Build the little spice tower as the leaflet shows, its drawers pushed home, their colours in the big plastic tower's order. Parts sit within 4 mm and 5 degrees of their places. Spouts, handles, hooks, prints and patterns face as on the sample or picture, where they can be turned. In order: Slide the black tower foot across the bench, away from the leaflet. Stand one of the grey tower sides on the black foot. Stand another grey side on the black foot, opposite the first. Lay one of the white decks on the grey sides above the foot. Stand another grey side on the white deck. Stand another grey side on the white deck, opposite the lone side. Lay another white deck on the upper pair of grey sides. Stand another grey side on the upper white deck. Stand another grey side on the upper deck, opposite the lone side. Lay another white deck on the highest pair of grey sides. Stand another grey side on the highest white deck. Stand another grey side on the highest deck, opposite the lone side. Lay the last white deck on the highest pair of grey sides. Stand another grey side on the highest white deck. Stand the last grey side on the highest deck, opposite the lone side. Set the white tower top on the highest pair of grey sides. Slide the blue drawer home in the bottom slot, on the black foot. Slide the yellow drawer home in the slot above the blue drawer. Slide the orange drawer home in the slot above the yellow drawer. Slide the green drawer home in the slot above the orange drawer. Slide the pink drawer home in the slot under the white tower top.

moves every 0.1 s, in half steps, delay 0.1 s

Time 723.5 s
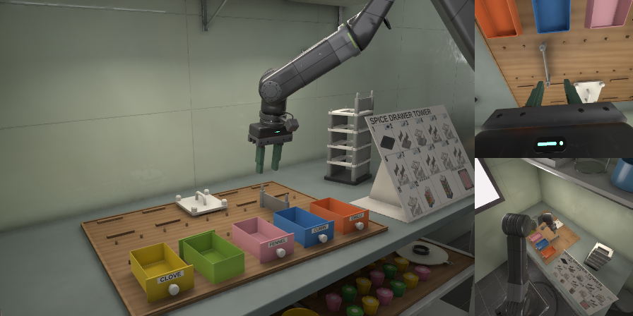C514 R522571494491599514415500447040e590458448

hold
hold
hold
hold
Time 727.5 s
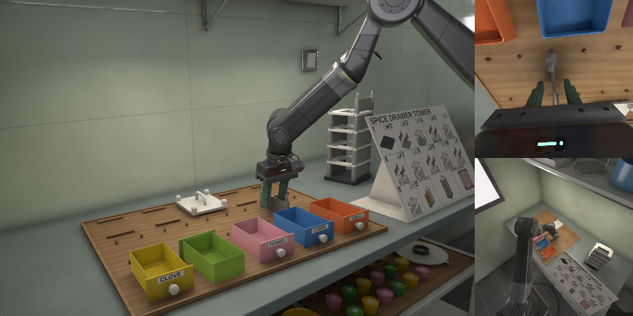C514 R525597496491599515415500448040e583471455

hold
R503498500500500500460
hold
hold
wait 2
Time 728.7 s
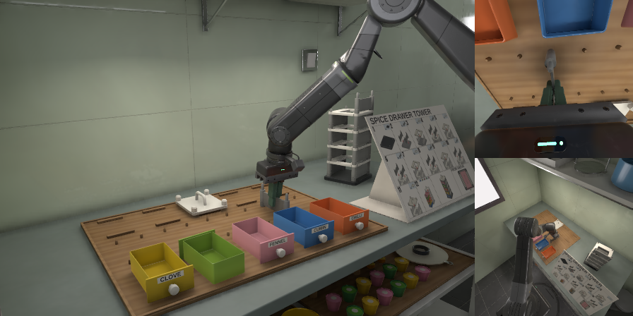C514 R525595497491599515415500448003e584470454

R534414540500512500500
R543414554500518500500
R547420561500524500500
R550426566500528500500
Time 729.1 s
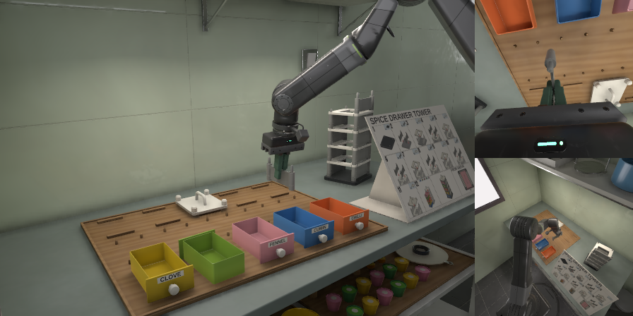C514 R531577504492599515411500455003e594459456

R553430569500530500500
R554434571500532500500
R554434571501532499500
R557436570501534499500
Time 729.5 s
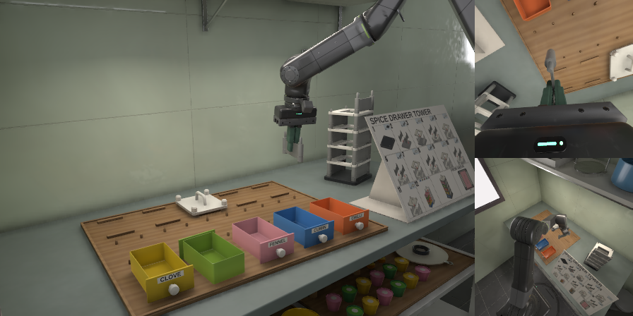C514 R542561520495599516403499477003e604453461

R559438572500536500500
R557440573500536500500
R557440573500534500500
R559442575500534500500
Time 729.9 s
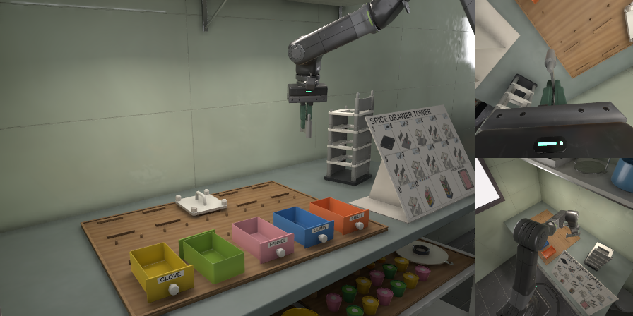C514 R554548536500599517400500503003e612449466

R559444575501536499500
R559446575501536499500
R559448575500534500500
R560450576500534500500
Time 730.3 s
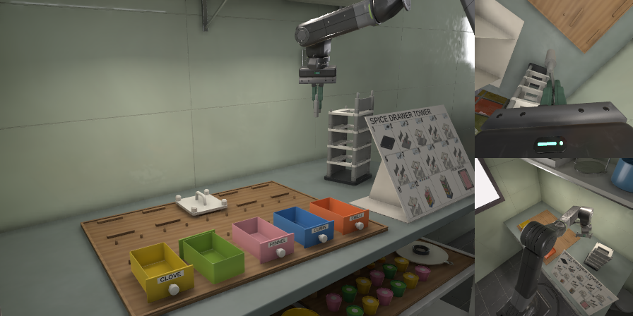C514 R567535553505599516405500530003e617449473

R562452577501532499500
R565458577501530499500
R566470579501530501500
R563492576501526501500
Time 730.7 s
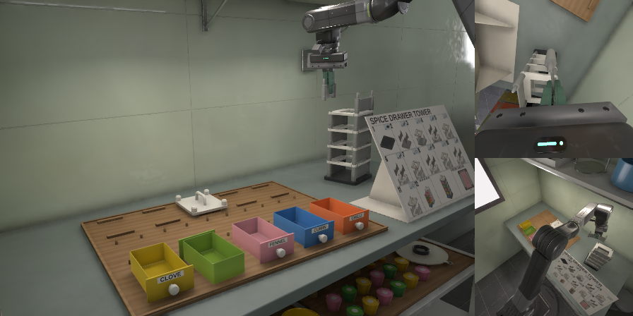C514 R580525570509599514415500553003e621453483

R557516568500522500500
R538530544501516499500
R519532521501510499500
R506518505
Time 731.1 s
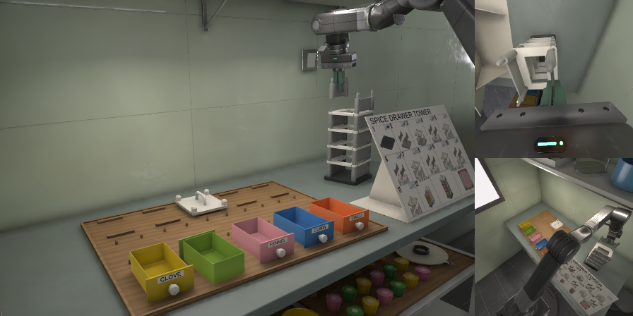C514 R592528585511599512426500567003e623460493

R503506500500502500500
hold
hold
hold
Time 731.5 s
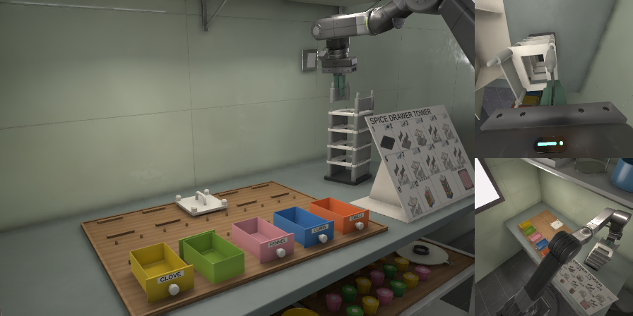C514 R593530586512599512427500569003e623461495

hold
R500498497
R498498496
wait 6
R501512499
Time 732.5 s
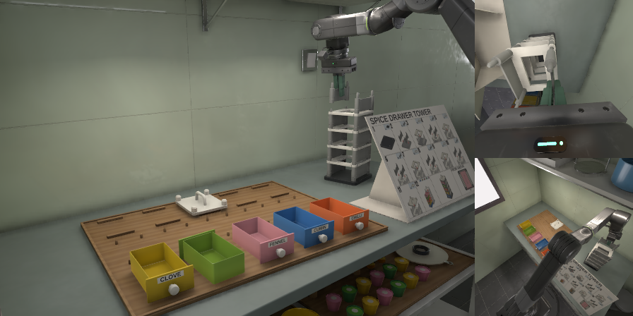C514 R593530586512599512427500569003e623461494

R500524500
R500526500
R501520499
R501516496
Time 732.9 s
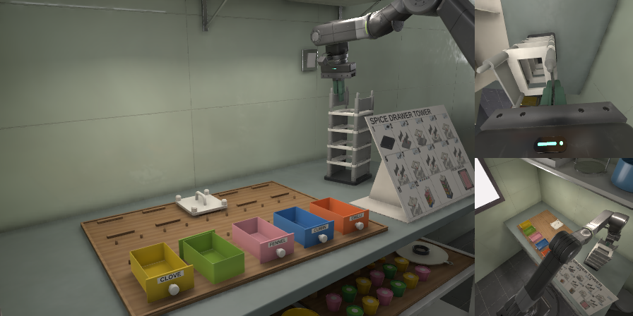C514 R592535586512599512427500569003e622462495

R503516497
R501522499500500500500
R501522499
R501518499
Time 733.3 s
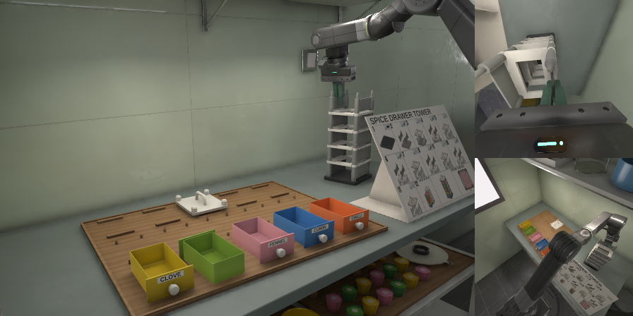C514 R592538586512598513427500568004e622462495

hold
R501508499
R501504499
R501502499
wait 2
R501502499499500501537
R501500499
hold
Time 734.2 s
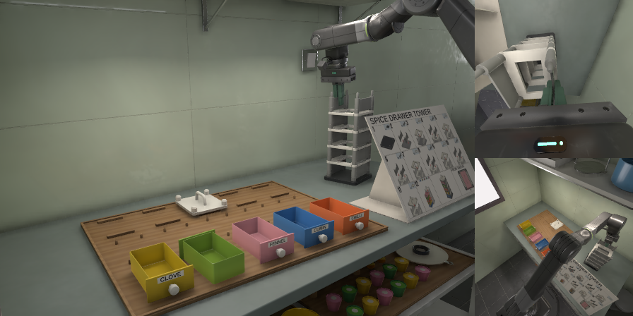C514 R592538586512598513427500568003e622462495

R501498499
hold
R503496497
hold
